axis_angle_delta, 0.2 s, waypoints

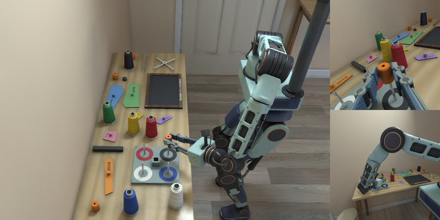R 425 321 118, 73 -62 -27, -65 -76 0, 29. Base. Camera 446 1174 1057, 1 -74 -67, -100 -1 1

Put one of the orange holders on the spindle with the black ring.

position: -0.1 -0.2 -0.4; rotation: 0.80 -0.60 -0.01 0.4; gripper: 0.0
base: 0.0 0.0 0.0
